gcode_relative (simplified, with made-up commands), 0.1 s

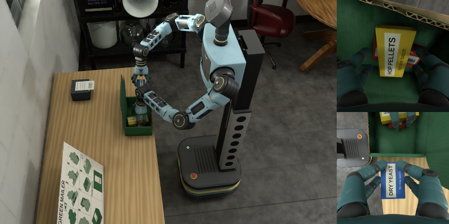R 452 -159 920, 8 33 -94, 100 -6 6, 14, tips 19 -17 128, 19 13 128, -19 30 131, -19 -31 131. L 488 15 825, 19 4 -98, -17 99 0, 82, tips 18 49 131, 19 -49 131, -19 -49 131, -19 49 131. Base. Camera 480 1271 2395, -9 -63 -77, -99 13 1

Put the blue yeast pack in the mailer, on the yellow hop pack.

T1 G91 G1 X0.0 Y0.0 Z0.0 A0.0 B0.0 C0.0 S13.8
T2 G91 G1 X-0.4 Y0.5 Z15.8 A0.0 B0.0 C0.0 S81.6
